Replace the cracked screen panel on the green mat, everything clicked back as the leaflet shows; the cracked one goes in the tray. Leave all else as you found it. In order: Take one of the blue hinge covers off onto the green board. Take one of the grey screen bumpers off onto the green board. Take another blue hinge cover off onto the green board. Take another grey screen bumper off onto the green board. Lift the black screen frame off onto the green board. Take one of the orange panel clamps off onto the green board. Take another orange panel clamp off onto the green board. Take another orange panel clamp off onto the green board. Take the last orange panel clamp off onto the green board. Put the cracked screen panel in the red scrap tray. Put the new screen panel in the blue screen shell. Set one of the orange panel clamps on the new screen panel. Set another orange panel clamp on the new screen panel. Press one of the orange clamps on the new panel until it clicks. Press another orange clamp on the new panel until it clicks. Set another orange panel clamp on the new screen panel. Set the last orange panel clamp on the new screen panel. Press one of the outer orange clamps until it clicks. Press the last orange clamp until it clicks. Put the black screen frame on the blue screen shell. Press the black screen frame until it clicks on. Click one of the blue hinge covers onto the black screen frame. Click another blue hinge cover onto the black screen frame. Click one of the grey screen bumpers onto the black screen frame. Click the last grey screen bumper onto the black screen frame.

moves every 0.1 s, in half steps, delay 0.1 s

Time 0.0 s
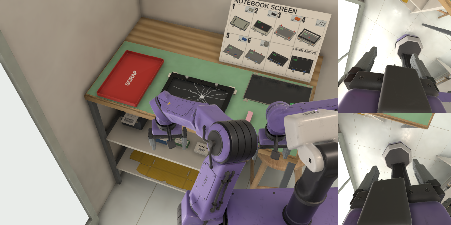C551 R571772419500600500600500499094e636676385 L486766427500600500600500499094e527669366

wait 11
R510486503500500500460
R521476506500500500460
R549472517500500500460
R574478525500500500476e566506483
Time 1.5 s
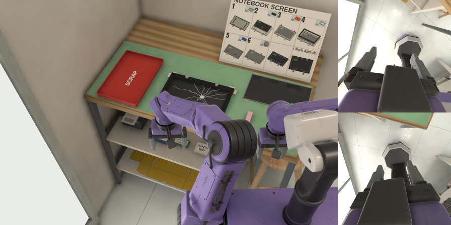C551 R572771419500600500600500499054e638675385 L486766427500600500600500499094e527669366

R596486534e579512482
R606492537e583518481
R602498535e574518483
R589500529e563518484
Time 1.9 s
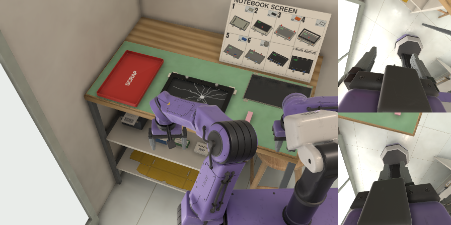C551 R585768424499600500600501499030e649676382 L486766427500600500600500499094e527670366

R572500524
R557500519
R536500513
hold
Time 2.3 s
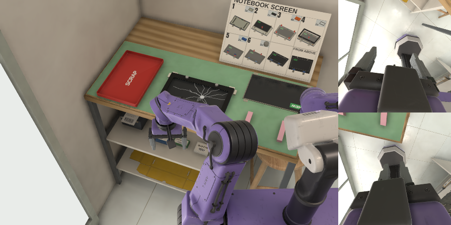C551 R598768428499600500600501499030e658679379 L486766427500600500600500499094e527670366

hold
R502500501
hold
hold
L502502499
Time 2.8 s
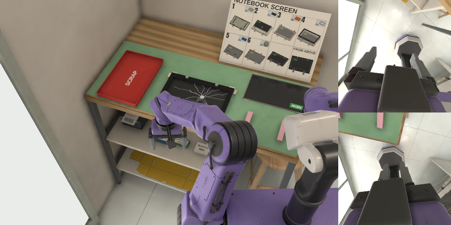C551 R601768429500600500600500499030e659680379 L486766427500600500600500499094e527670366

L510508501494500500500e494500506
L527520502487502500500e481498515
L548534506479504500500e461496526
L572544511474506503500e441496534
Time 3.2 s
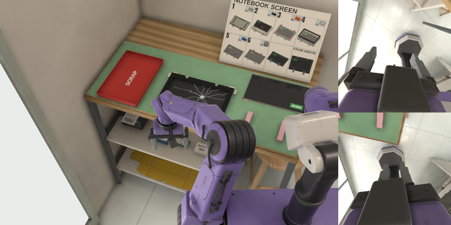C551 R601768429500600500600500499030e659680379 L488767427500600496600500498094e526670367

L594546520474508504500e424498542
L612538532481508507500e411502546
L624522546492508506500e402508547
L631502559505504504500e399514544
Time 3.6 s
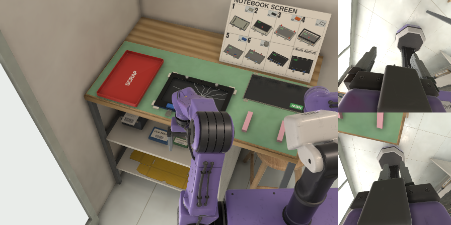C551 R601768429500600500600500499030e659679379 L503774431497598483600503494094e516669373

L628482568516500501500e400518540
L618464572525494495500e408520535
L599454566528490492500e421520526
L575454554526490491500e438518517
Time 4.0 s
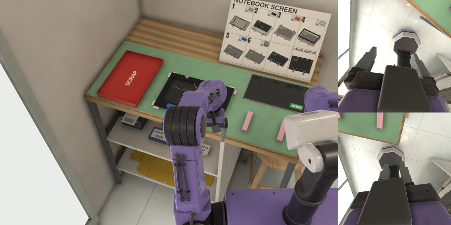C551 R601768429500600500600500499030e659679379 L523772441496599490600504494094e501672380

L548466536519492491500e457512510
L525480520e475508505
hold
hold
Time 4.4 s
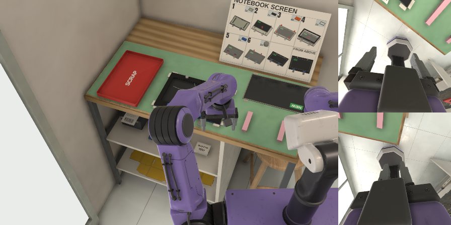C551 R601768429500600500600500499030e659679379 L530767447500600500600500499094e493674382

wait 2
R500502500
R500510500e502512501 L500510500e500510500
R500528500e502528501 L500526500e500528500
R500546500e501546502 L500548500e501546502
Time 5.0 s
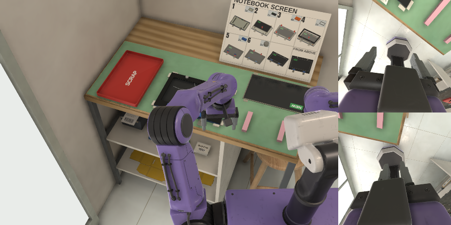C551 R601768429500600500600500499030e659680379 L531767447500600500600500499094e492674382

R500562500e499556504 L500562500e501556504
R500566500e499558504 L500566500e503558505
R500564500e497556503 L500564500e501558502
R500558500e500556500 L500558500e502556501
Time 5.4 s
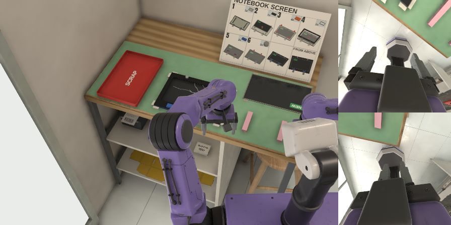C551 R601777429500600500600500499030e659687380 L531775447500600500600500499094e493682383

R500548500e501556496 L501550498e499556498
R500532500e502546494 L501534498e499544496
R500516500 Le499528496
L500504500
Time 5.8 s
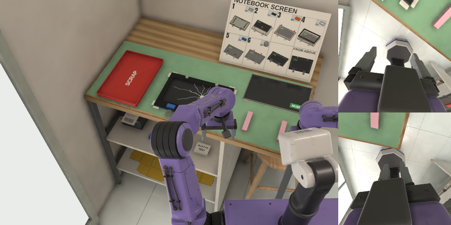C551 R601785429500600500600500499030e659696379 L531784447500600500600500499094e493691382

hold
hold
hold
B500500501
B500500506
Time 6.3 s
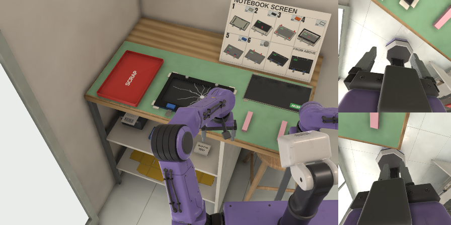C551 R601786429500600500600500499030e660698379 L531784447500600500600500499094e493692382

B500500516
B499500527
L496500499 B499500537
R496500499 L496500499500498500500 B499500546
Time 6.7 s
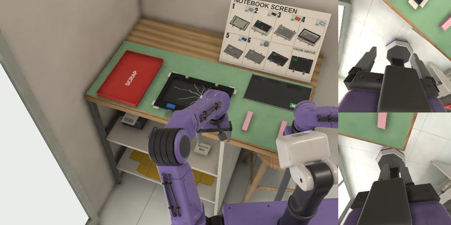C551 R596786430500600500600500504030e658698383 L525784445500600500600500504094e491692379

B499500554
L498500499 B499500562
B499500568
R498500499 B499500575
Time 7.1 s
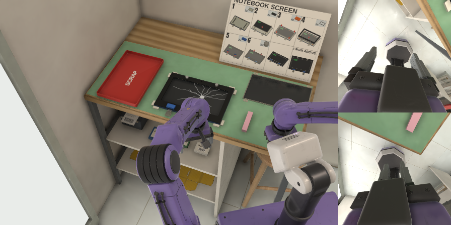C551 R579786433500600500598500520030e649698395 L507784436500600500598500521094e484692366

B499500579
L499500498 B499500583
B498500584
B498500586
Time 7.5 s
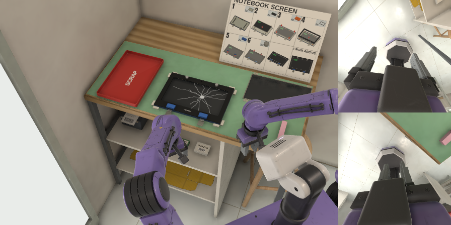C551 R555786433500600500591500542030e632698411 L484784419500600500591500542094e478692347

B498500586
B499500584
B499500581
B499500577
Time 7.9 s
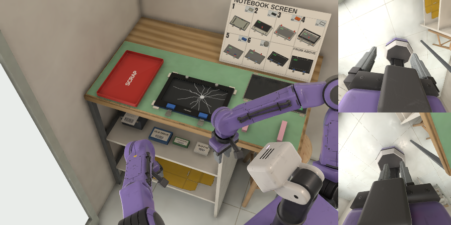C551 R530786426500600500578500563030e610698423 L465784395500600500578500563094e476692324

B498500571
B498500564
L502500501 B499500557
B500500550
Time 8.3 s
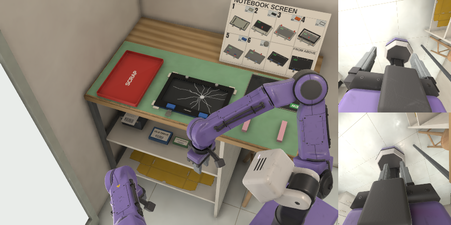C551 R512786416500600500564500577030e590698430 L454784373500600500564500577094e480692304

B500500541
B499500531
R502500501 L501498502 B499500520
R504498501 B500500510
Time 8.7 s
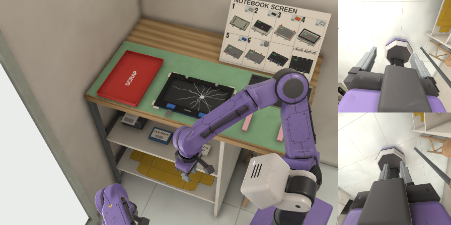C551 R502786409500600500555500583030e577698432 L449785360500600500555500584094e483692294

R503500503 B504500503
B513500499
B525500499
L495504503 B537500499
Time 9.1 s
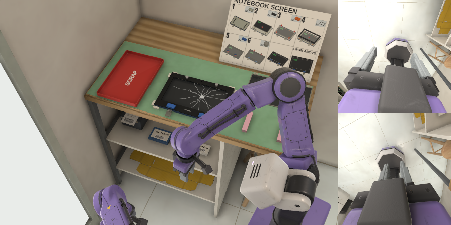C551 R500785410499600500554500584030e574698433 L447784361499600500554500584094e482692293

B547500499
B556500499
B563500499
B567500499
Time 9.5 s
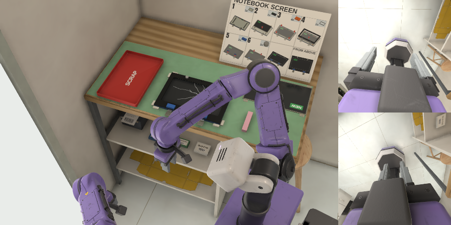C551 R483786421500600500554500584030e559698443 L430784372500600500554500584094e467692303

B569500499
B569500499
B567500499
B562500500
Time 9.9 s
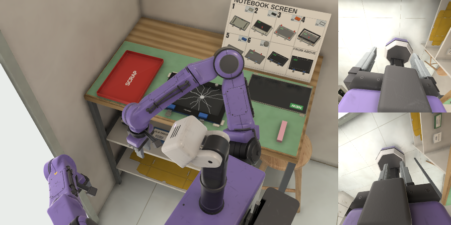C551 R459786437500600500554500584030e536698458 L406784388500600500554500584094e443692319

B555500500
L502498499 B546500500
B536500500
B524500500
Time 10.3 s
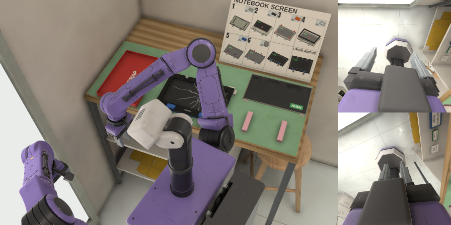C551 R441786449500600500555500584030e516698471 L388785400500600500554500584094e424692332

B511500499
B504500496
B505500488
B511500476
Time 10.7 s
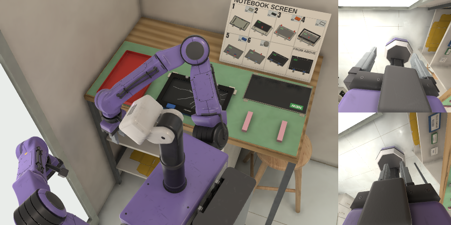C551 R438786452500600500555500583030e511698474 L384784403500600500555500584094e418692336

L496502505 B516499464
L496504507498502499500 B521499453
R501500504 B525498444
B529498436
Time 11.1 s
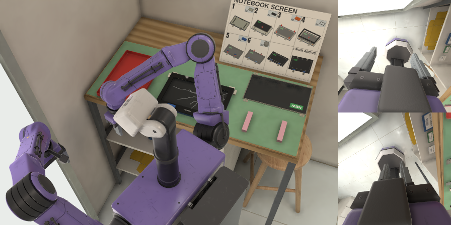C551 R441786463500600500564500577030e516698476 L383785421500600500564500577094e411692347

L501500502 B532498430
L501500504 B535497425
R499502502500502500500 B537497420
B537497418
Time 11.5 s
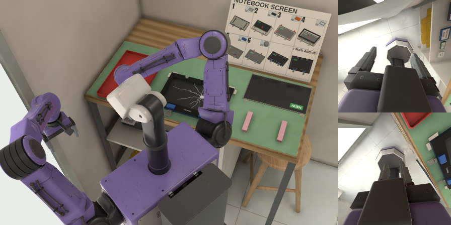C551 R452786482500600500579500562030e527698480 L386784453500600500579500561094e398692374

B537497418
R502500499500500500500 B537497418
B537497421
B535497425
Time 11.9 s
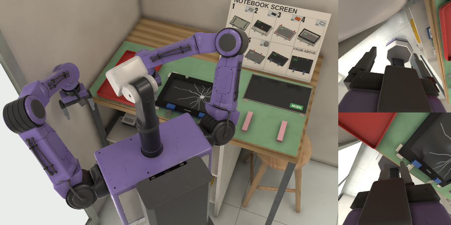C551 R468786501500600500591500541030e541697481 L397784488500600500591500541094e391692409

B532498430
B528498438
B525498446
L499498496 B521499454
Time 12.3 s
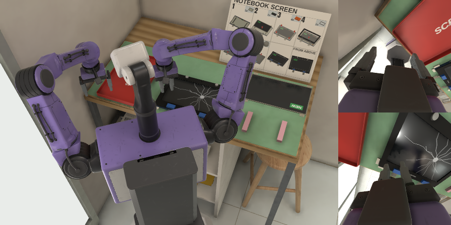C551 R485786514500600500597500522030e552698479 L412785515500600500597500523094e391692440

R499498498 B516499466
B511499476
R497498497 B505499486
L497498495 B501499491
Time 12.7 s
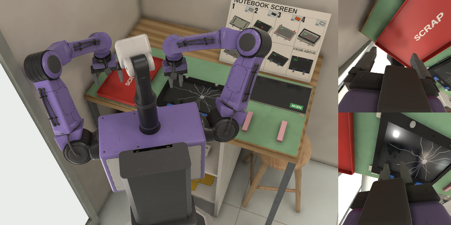C551 R493786519500600500599500514030e558698478 L421785526500600500599500514094e393692456

B500499484
B500499469
B500499454
R506500502 L505500504 B500499441
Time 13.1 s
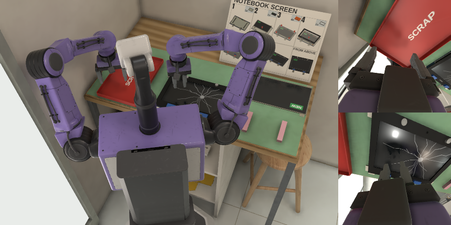C551 R498786517500600500600500508030e561697474 L427784529500600500600500508094e395692459

B500499431
B500499426
R501500498 B500499423
B500499423
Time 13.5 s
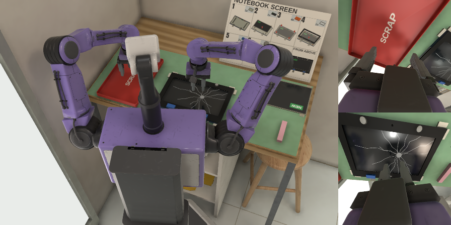C551 R518786511500600500599500488030e570697457 L451784536500600500599500488094e405692474

B499499427
L501500498 B499499435
B499499444
L498500499 B500499456
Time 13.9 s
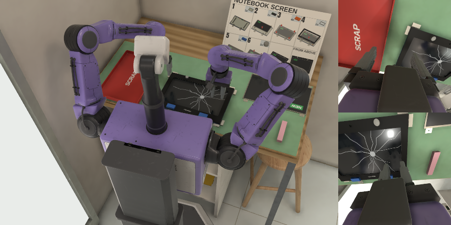C551 R537786500500600500595500468030e577697437 L476784538500600500595500469094e418692487

B500499471
R498500501 L498500501 B500499488
R497500503 L496500501
hold
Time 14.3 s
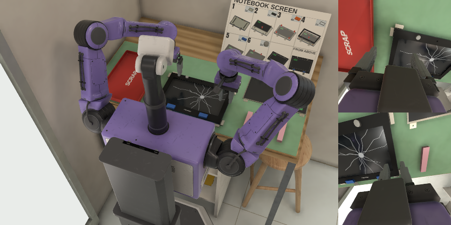C551 R543786495500600500592500462030e579697427 L485784538499600500592501462094e425692492

hold
L500500500
hold
hold
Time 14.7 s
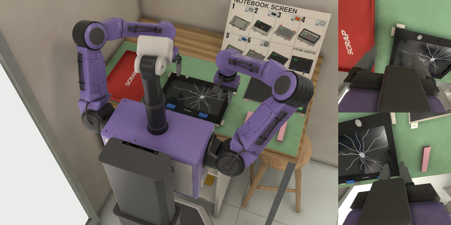C551 R542786496500600500592500462030e578697428 L484784538500600500593500462094e425692492

hold
R485500508501500504500 L501500484500500500460 B500500500
R467500519503500509500 L502500465500500500460
R441500534506500514500 L504500439500500500464
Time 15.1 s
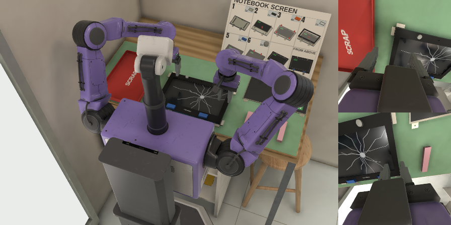C551 R541786496499600500592501462030e578697428 L484784537500600500593500462071e425692491

R421500547511502520500 L505500416
R401506558511502526500e487516555 L506500393
R392512565514502529500e489524564 L505502380500502500500e479478452
R395528562512502531500 L504512376e468490475
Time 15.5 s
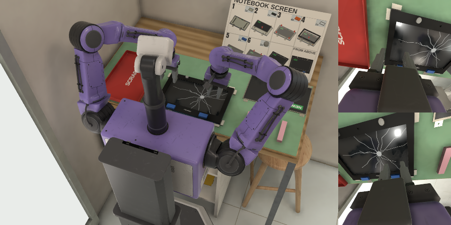C551 R529786504488599505591512461030e576698434 L485784524500600500593500462050e424689485

R410540556512502529500 L505524380e463502503
R430552543511502524500 L504540397e471514527
R451556529511500520500 L504550418e485520541
R472550517508500515500 L503554442498502499500e498524547
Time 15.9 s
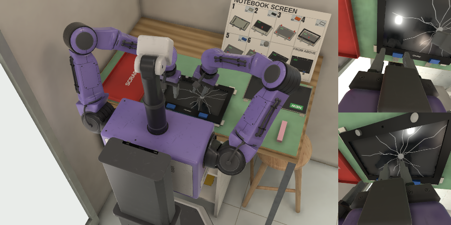C551 R515793512474596510588528462030e574703444 L486789506500600501592501461050e419688483

R485544508505500510500 L503554463e506524548
R495538503 L501546482e509520538
R498536501 L500536492
R498528499501500502500 L499522498
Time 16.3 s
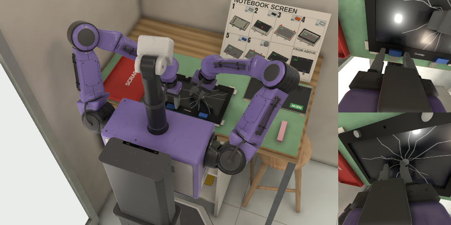C551 R512799514469594513587533463029e575707449 L486797500499600500592501461050e420691490

hold
hold
hold
hold
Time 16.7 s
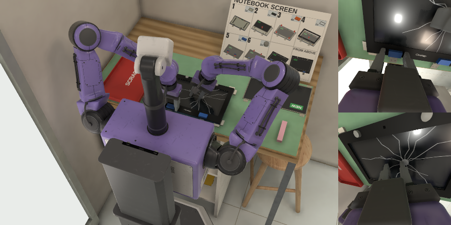C551 R513799513469594514586534463028e575707449 L486799499500600500592500461050e421692491

hold
hold
hold
L502500507
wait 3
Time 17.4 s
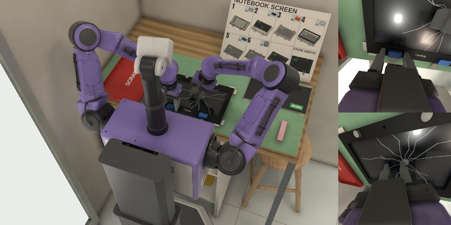C551 R513799513469594514586534463028e575707449 L486799500500600500592500461050e421692491

L501502504
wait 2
L501500504499500502460
L501500502499500502460
L503500503500500500460
R501502504500500500500 L501502502500500500465
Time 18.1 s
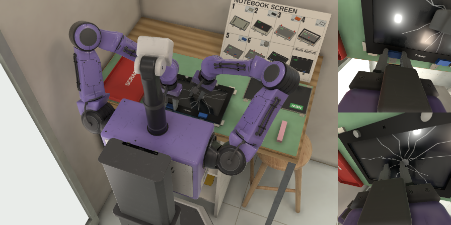C551 R513799513469594514586534463029e575707449 L486799500499600500592501461035e421692491

hold
hold
hold
hold
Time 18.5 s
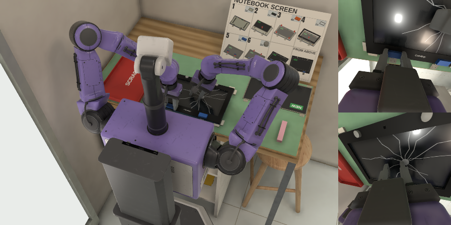C551 R512799514469594514587533463029e575707448 L486799500499600500592501461036e421692491

R501514502
R501520502 L501500502
R501522502 L501492502
L501484504
L505480516
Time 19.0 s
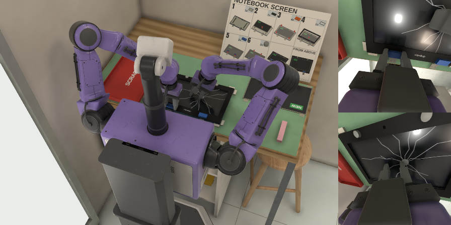C551 R513799514469594514586534463029e575707449 L486798500499600500592501461036e421692491

L513480533
L527484563
L538492589e521524540
L548498611
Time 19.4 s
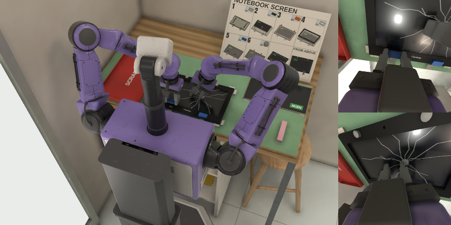C551 R513799514470594514587533463029e575707449 L489795505500600500592500461036e420692492

L552502623
L554502630501500498500
L556502630e547548552
L556502630e549552553
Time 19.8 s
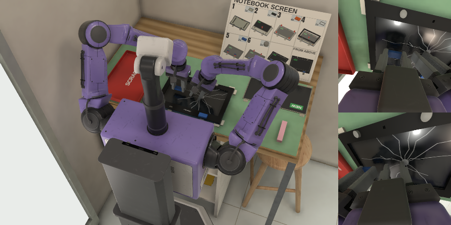C551 R513799514470594514587533463029e575707449 L496794523499600499592500461036e427698500

L554504625e552556549
L550510616
L544518601
L534530579
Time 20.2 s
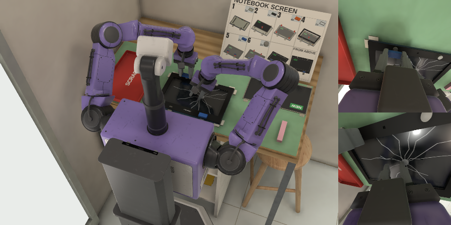C551 R513799514470594514587533463029e575707449 L505795542500600499592500461036e435706508

L526538558
L516540536
L509534519
L505524510
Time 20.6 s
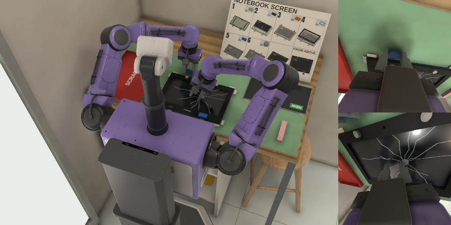C551 R513799514470594514587533463029e575707449 L508800551500600500592500461036e441714512

L503514505
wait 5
L501506502
hold
hold
L501506502498500499515
